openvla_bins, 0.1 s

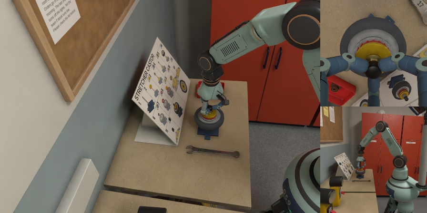R 200 11 1036, 10 69 72, -99 4 9, 16, tips 0 -16 131, 14 8 132, -14 8 132. Base. Camera 886, -11 -69 -71

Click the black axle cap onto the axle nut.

128 123 123 128 128 128 30 128 125 129 132 130 129 124 130 129 128 128 128
